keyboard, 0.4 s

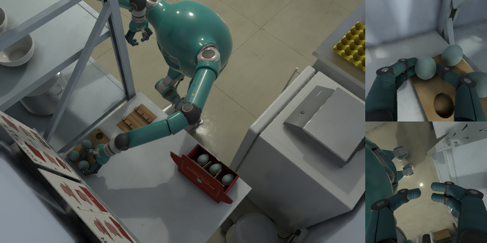R -167 1176 1019, -6 100 -5, -88 -8 -47, 18, tips 0 -18 130, 12 16 130, -12 17 130. L -388 1336 453, -79 57 -24, -29 0 96, 35, tips 0 26 145, 12 -24 146, -12 -27 147. Base. Camera 1376, 3 89 45, 100 -4 0

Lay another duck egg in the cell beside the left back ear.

L> r16 x15 middle 0 1 0
